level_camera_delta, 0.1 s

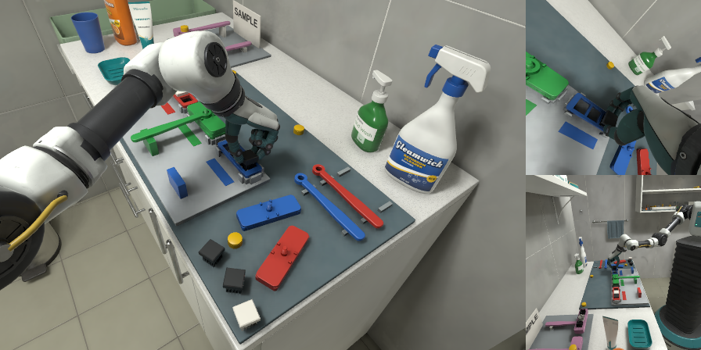R -10 418 465, -3 99 -13, 82 10 56, 23, tips 15 28 124, 24 65 125, 5 66 125, -10 42 56, -22 42 51. Base. Camera 485, 3 71 70, 100 -4 0

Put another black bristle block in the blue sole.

R500507497510500498485t504532487i497484495m500485494r500500500l501500500 B500500500
